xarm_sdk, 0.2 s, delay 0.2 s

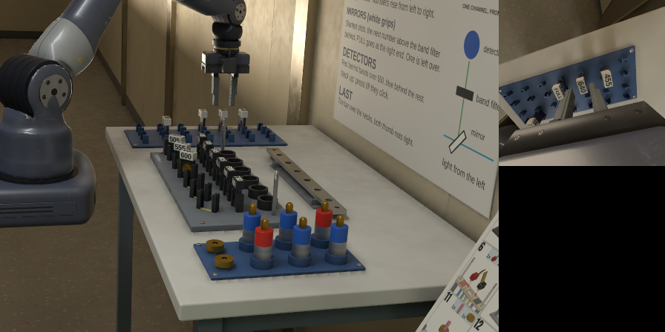R 520 324 88, 0 -1 -100, 100 0 0, 31. Base. Camera 37 -1519 505, 28 91 -29, 96 -27 6
arm.set_servo_cartesian([519.8, 324.2, 88.2, -180.0, 0.4, 90.1])
arm.set_gripper_position(239)
base.move(0.0, 0.0, 0.0)

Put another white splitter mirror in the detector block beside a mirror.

arm.set_servo_cartesian([519.4, 323.6, 86.2, -180.5, 0.2, 90.1])
